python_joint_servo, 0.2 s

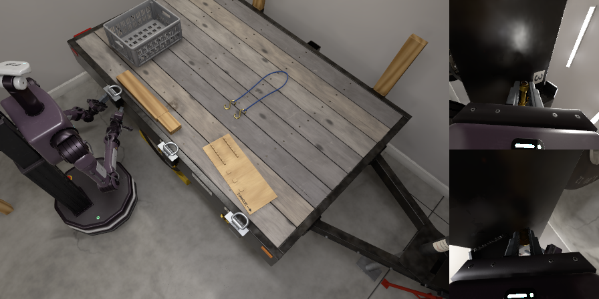R joints 4 17 -58 95 7 -11 121, 438 144 638, 64 71 -29, -41 0 -91, 18. L joints -13 13 10 60 -34 77 73, 437 308 632, 81 -18 56, -57 0 82, 18. Torso joints 553. Base. Camera 83 -1109 2246, 35 33 -88, 73 -68 4
right.servo_j([0.067, 0.292, -1.016, 1.657, 0.127, -0.199, 2.113])
right.gripper.move(0.018)
left.servo_j([-0.228, 0.220, 0.171, 1.046, -0.589, 1.345, 1.266])
left.gripper.move(0.018)
torso.move(0.553)
base.move(0.000, 0.000, 0.000)

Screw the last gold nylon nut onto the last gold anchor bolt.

right.servo_j([0.065, 0.292, -1.015, 1.653, 0.129, -0.189, 2.115])
right.gripper.move(0.000)
left.servo_j([-0.227, 0.216, 0.175, 1.044, -0.592, 1.349, 1.273])
left.gripper.move(0.029)
